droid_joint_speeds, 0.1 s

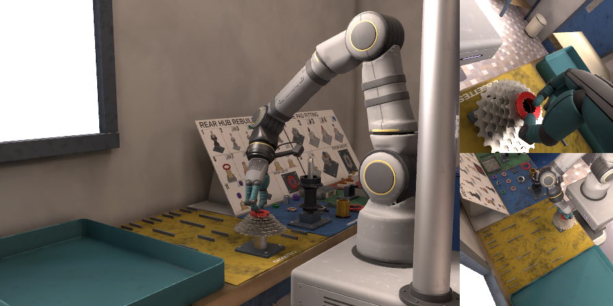R joints 8 3 4 127 37 70 -128, 326 78 889, -2 1 -100, -26 97 1, 8, tips 14 23 91, 15 49 92, 5 37 62. Torso joints 466. Camera -255 859 1147, 64 -76 -13, -77 -64 -1

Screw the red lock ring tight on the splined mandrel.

[-0.05, 0.28, 0.07, -0.31, -0.29, 0.31, -0.42, 0.98, 0.002, 0.011, 0.000, 0.003, -0.015, 0.000, 0.000, 0.000, 0.000, 0.000]
